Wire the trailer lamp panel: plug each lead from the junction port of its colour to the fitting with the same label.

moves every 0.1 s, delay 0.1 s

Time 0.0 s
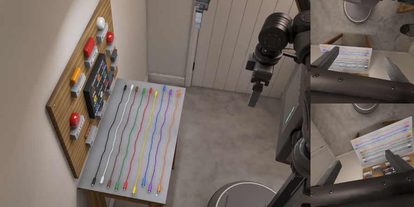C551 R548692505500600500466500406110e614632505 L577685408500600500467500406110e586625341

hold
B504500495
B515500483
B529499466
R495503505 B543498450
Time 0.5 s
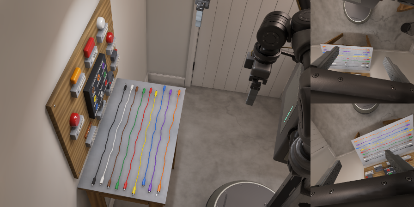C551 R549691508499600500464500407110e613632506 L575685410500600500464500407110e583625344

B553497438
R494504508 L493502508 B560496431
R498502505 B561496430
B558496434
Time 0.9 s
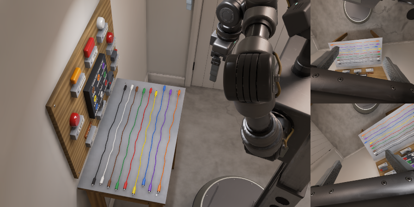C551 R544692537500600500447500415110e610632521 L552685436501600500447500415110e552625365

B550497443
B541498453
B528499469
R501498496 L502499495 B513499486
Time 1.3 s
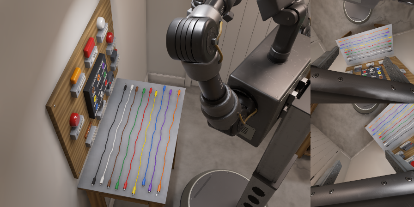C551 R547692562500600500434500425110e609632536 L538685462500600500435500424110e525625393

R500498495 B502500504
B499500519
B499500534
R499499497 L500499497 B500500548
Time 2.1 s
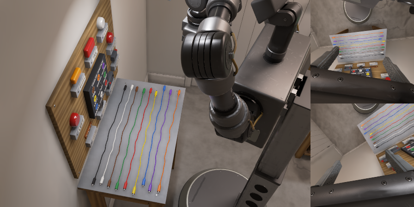C551 R523692547500600500451500413110e590632535 L535685446500600500451500413110e531625381

R502498497 B500500575
B500500570
B500500561
B501500550
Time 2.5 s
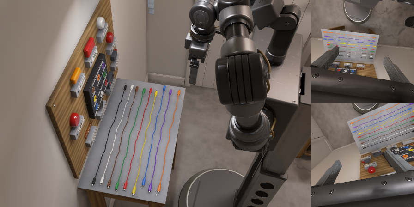C551 R504691524500600500470500405110e571632528 L537685428500600500470500405110e547625364

R500501503 B501500538
B500499523
R501500502 L500500502
R502499502
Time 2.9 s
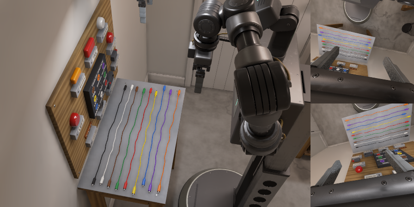C551 R496692513500600500479500402110e561632522 L538685421500600500480500402110e556625357

hold
hold
hold
hold
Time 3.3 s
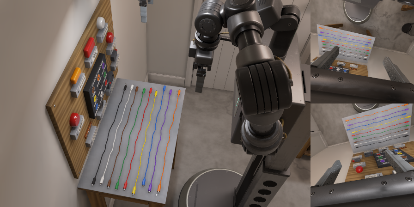C551 R497691514500600500479500402110e562632523 L539685422500600500480500402110e556625357

R500500499
hold
hold
hold
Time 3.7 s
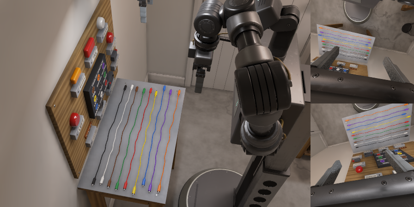C551 R496692514500600500479500402110e562632523 L538685422500600500480500402110e556625357

hold
R499505503501498502460 L489500506502496499460 B500500500
R498511505502495504460 L476500513504491499460
R497517509502492506460 L463500522507486498460
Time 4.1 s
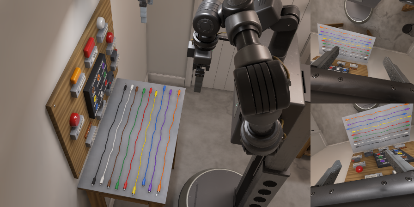C551 R496693515498600501481501402103e562632524 L536685423501600502482502402110e555625357

R495521511503490507460 L455500528508483498460
R494524513503488509460 L450500531509481498460
R494525513503487510460 L449499530510481498460
R496526512503486510472 L449500528510480498461
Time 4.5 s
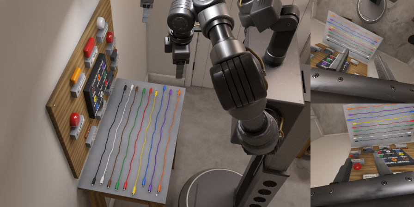C551 R494701519488599504494503400046e563634536 L519685433502599512505512401057e546628363

R496526511504486510500e502515538 L450500527510480498500
R496525511504487510500 L454505526510480498500
R495525512504487511500 L457509524510481498500
R495526513504487511500 L461515522511480497500
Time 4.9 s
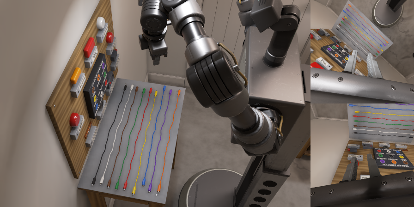C551 R493711523474597506511509401025e565639550 L501686443501597525531524408025e534632370

R495526512504487510500 L466518518511480497500
R495526511504487510500 L471523515511480497500
R495526510504487510500 L475527513510481497500
R496526511504487510500 L478531511511481496500
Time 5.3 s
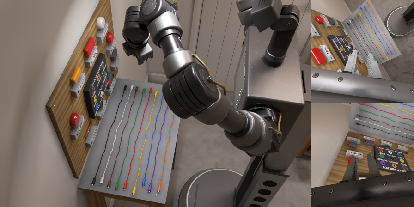C551 R491721528460592505526517405025e566644561 L488693450497593537554533423025e522641369

R496527511504487510500 L481534510511481496500
R495527511504487510500e500528529 L483537508511481496500
R495527509505487510500e499530528 L485539506511481496500
R496528509505487510500e499530525 L487542505511481496500
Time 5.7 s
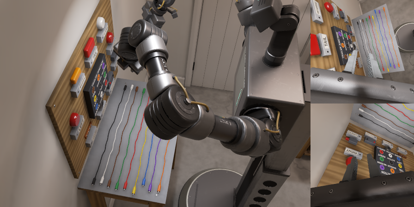C551 R489731532448586502540526412025e567653570 L481707454491587548573539444025e512653363

R496528507506488510500 L489543503511482496500
R497529506506489511500 L492546502511482496500
R496530505507489511500e496538523 L493549500511481496500e486537483
R496530504508489511500e495540521 L494549500511482496500e487536486
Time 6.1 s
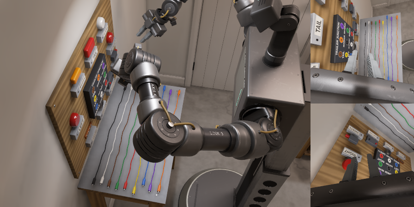C551 R488741535438579500548537420025e566663579 L477722455484581556585541466025e505668356

R496531504509490511500 L495551499511482495500
R496532502509491511500 L496552498511482495500
R497534499510491511500 L497553497511481495500
R496533496511493511500 L497551495511481496500
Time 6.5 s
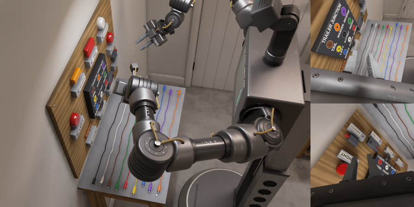C551 R486753536428569499551553432025e564678586 L475741455474574562592538493025e500682351

R497534493512494511500 L497550495510481496500
R497533490512496511500e480538497 L497547494509481497500e494541496
R497534488513497511500e479542495 L496546494509481497500e496540498
R497533486513499510500e475542489 L496543493509480497500e497540498
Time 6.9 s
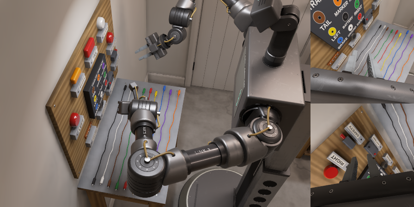C551 R484767533418557503547571448025e558693587 L474762453460566563592531525025e497699348

R498533485514501510500e474542486 L495542492509480497500e500542498
R498532484514502507500e462519468 L495538491508481498500e499540501
R499531487515502505500e454505457 L495535491507481498500
R498529487515501502500e468521468 L495533490507481499500
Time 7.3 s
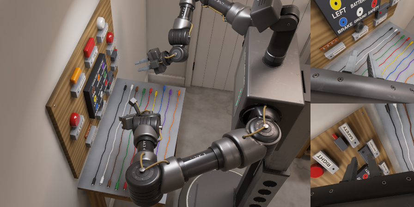C551 R484780528412546514538584462025e547706581 L472778451447561558583524550025e496714348

R498531489516501499500e490550489 L495533489507480498500
R499531494515502496500e509569505 L495531489506480499500
R499529498515501493500e515567506 L495529491506479499500
R499526499514501491500e521565505 L495528489506479499500
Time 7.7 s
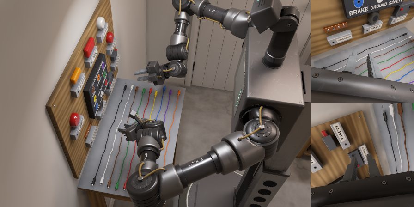C551 R483792524414544524540589479025e540721574 L470790446434558548567517572025e497728349

R499523499513501490500e524561502 L494527486506478499500
R499520499512501489500e525558498 L494525485505479499500e504526511
R499519501512501488500 L494523485504478499500e504526512
R499518504511501487500 L493520486504478499500
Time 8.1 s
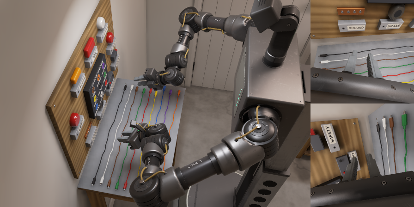C551 R482801524421551534552585493025e550746575 L467800441424556532545510589025e499740351

R500516505510501487500 L494519486504478499500
R500515505510501486500 L494517485503479499500
R500513505510501486500 L494516484503479499500
R500513505510501486500 L494515482502478499500
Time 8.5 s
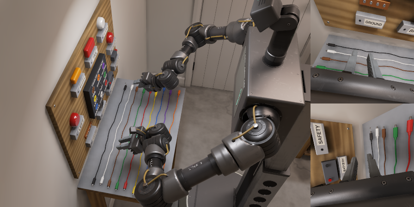C551 R482807526432560543567574503025e558765570 L465807436419557512518505598025e502752355

R500512506509501486500 L494513483502478499500
R500512507508502486500 L495511483502478499500
R500512507508502486500 L495510484502478499500
R500512506508502485500 L495510483501478499500
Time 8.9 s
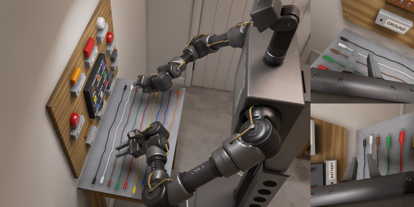C551 R482812528445566551580559509025e561775562 L463812429419558490489502599025e508763358

R500512506509502485500 L494510482501478499500
R500511506509502485500 L494510483501478499500
R499511507509502485500 L494510484502478499500
R499512507508502485500 L495511484501478499500
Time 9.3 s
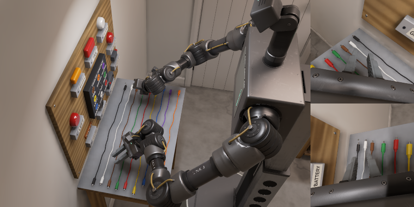C551 R482817531460570560590541512025e560780553 L460816423426560468461501592025e512770363

R498511508508502486500 L495510484501478499500
R497511507508502486500 L494510484501478499500
R496511507508502486500 L493511485502478499500
R493512507508502485500 L492512485501479499500
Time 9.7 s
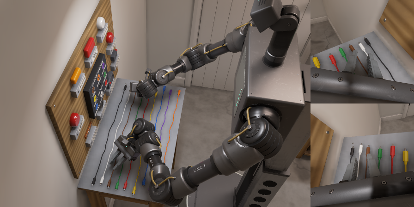C551 R481821534476569568597521513025e556781546 L458820416440562450436500577025e514775370

R491513508508502485500 L490512486501479499500
R484514508507501488500 L483513488501480499500
R476513508505500492500 L475515492502482499500
R473511507502500496500 L471514498501488499500
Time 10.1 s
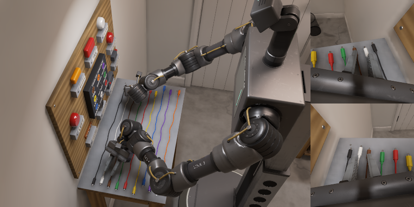C551 R477826537489565575599502512025e548779537 L453825411456564436417500556025e515777378

R475509505 L471512503
R484506503500500500500 L478507504
hold
hold
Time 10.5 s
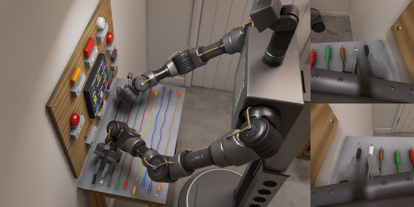C551 R469830539491564576599499512025e540773530 L443830412462564433413501550025e513775391

hold
hold
R495502507500499500500 L492502496500501500500
R491504514 L486504492500502500500
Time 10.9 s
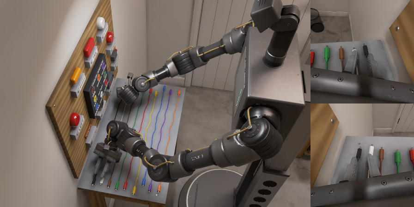C551 R469829539491564576599500512025e540773530 L443829412462564434414500550025e513775391

R489506517500498500500 L483506490500503501500
R491508514 L486509492
R495511509 L491511493500502500500
R499512505 L497512496
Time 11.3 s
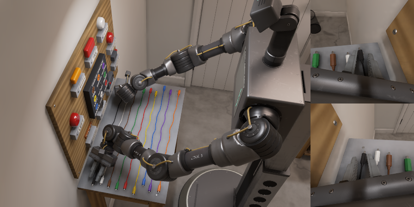C551 R465832544489564576599500514025e539771530 L437832408459564435415500553025e512773391

R500511502 L500511498
R500509501 L500509500
R500506500 L500506500
hold
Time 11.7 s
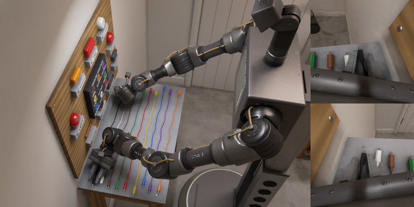C551 R465835545489564576599500514025e538770528 L437835408459564435415500553025e512773393

R500506500499500500491 L500507500501500500490
hold
hold
L500507500501500499500
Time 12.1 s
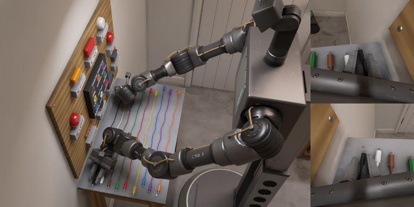C551 R466835545489564576599500514018e538770528 L438835407459563434415500553019e512773393

hold
hold
R497506500499499500484 L497507502501501500484
hold
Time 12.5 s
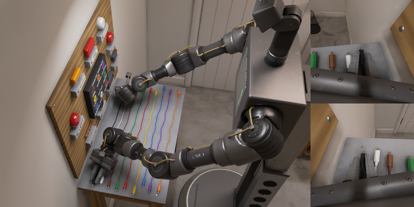C551 R466835545489564576599500514012e538771528 L438835407459563434415500553012e512774393

hold
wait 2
L497507501501500499500
hold
hold
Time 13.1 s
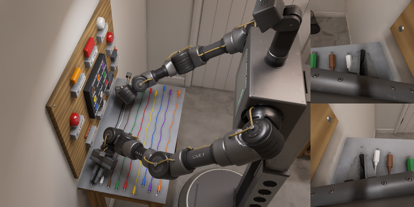C551 R466835545489564576599500514011e538771528 L438835407459563434415500553011e512774393

R502497496 L504497503501501500500
R508489492499498501500 L510488503502503501500
R510484491499494504500 L512479501503506502500
R511485491498489507500 L512475498504510504500
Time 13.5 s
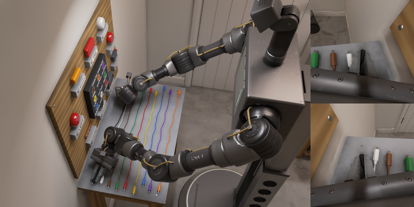C551 R466834544488564575599501515011e540772532 L439834408458564436416499554011e513775389

R508486493498484508500 L510474501505514506500
R504487497497481508500 L508474508506516507500
R499483501497480508500 L507471520507518507500
R498479504496479507500 L508467531507519506500
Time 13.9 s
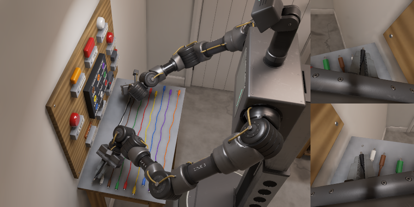C551 R469828541468564570594511533011e548775545 L443824409444564448426490567011e514775373

R498472507496479506500 L510463540507519505500
R499468508496479505500 L512460546507519505500
R499467508497479505500 L514460550508520505500
R498469505497479504500 L514460551508520504500
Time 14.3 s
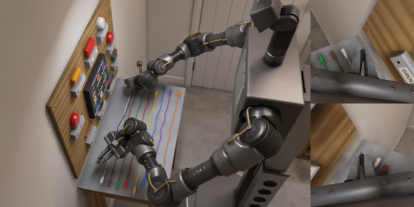C551 R469818543446564554580520556011e556771562 L446810423429564470446478581011e512772366

R498474499496479504500 L514462551508520503500
R500479492494479504500e520487528 L516464551508520503500
R502487483494479505500e517486524 L518467551508520503500
R504494474493479505500 L520469550508521503500
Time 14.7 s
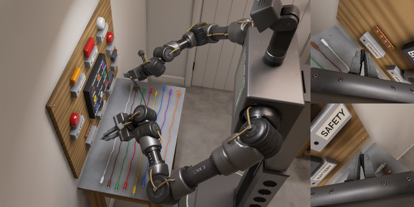C551 R468808543430563534561528575011e564765574 L452796442422562497470467590011e512773369

R506504461492480505500 L522474549508521502500
R507512452491481505500 L522478546508521501500
R508518446490482504500 L523481545507520501500
R508519447491483504500 L522483541507519501500
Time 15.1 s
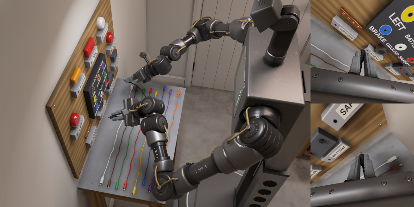C551 R470808530420560508537539584011e568763579 L460785461423559524496457590011e517780376

R508517455492485503500 L519486534506516501500e536529535
R506513467494489503500 L514491524504511500500e535525533
R504507482 L508495513502506500500e520512519
R502504492 L503498505e506503507
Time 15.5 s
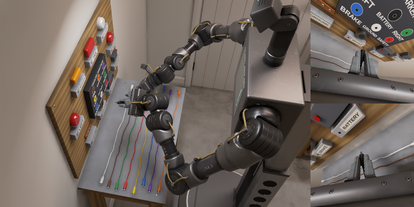C551 R473815512418556486519549585011e569768576 L468780474430556545515451586011e531791390

R500501498500499500500 Le499499499
hold
hold
hold
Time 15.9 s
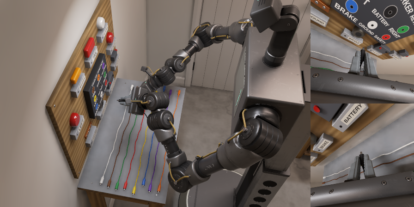C551 R473816510419555483516550585011e570768575 L468779475431556546517450585011e533792391

hold
R500499500
B499500500
B496500500
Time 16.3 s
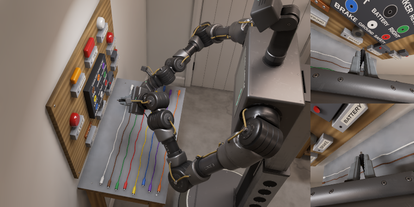C551 R473816511419555483516550585011e570768575 L468779476431556546517450585011e533792391

B495500500
hold
hold
hold
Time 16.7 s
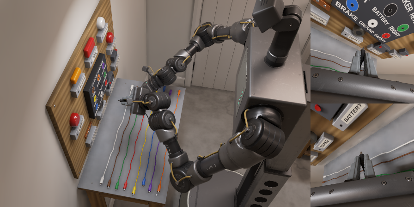C551 R475816510419555483516550585011e571768575 L470779475431556546517450585011e534792391

hold
hold
hold
hold
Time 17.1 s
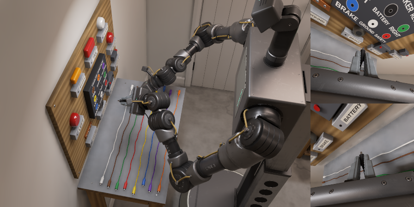C551 R474816510419556483517550585011e571768575 L469779475431556546517450585011e534792391

R500496500e500496500 L500496500e500496500
R499489500e500488500 L499488500e500488500
R500479500e500480500 L500479500e500480501
R501473500e500475501 L501473499e501477503
